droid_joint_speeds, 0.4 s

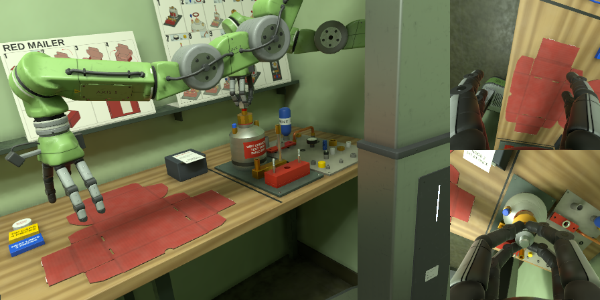R joints -48 14 64 32 126 140 -137, 424 186 240, 0 0 -100, 65 -76 0, 0, tips 19 -8 144, 18 8 145, -18 9 144, -18 -10 145. L joints 91 32 33 36 136 126 -112, 73 764 179, 0 0 -100, 92 40 0, 126, tips 18 74 147, 18 -74 147, -18 -74 147, -18 74 147. Torso joints 812. Base. Camera -633 701 458, 88 -35 -31, -41 -91 -12

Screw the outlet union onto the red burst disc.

[0.00, -0.01, -0.07, 0.04, 0.05, -0.07, 0.05, 1.00, 0.000, 0.000, 0.000, 0.000, 0.000, 0.000, 0.000, 0.000, 0.000, 0.000, 0.000, 0.000, 0.00, 0.00, 0.00, 0.00, 0.00, 0.00, 0.00, 0.00, 0.000, 0.000, 0.000, 0.000, 0.000, 0.000, 0.000, 0.000, 0.000, 0.000, 0.000, 0.000, 0.000, 0.000, 0.000, 0.000]
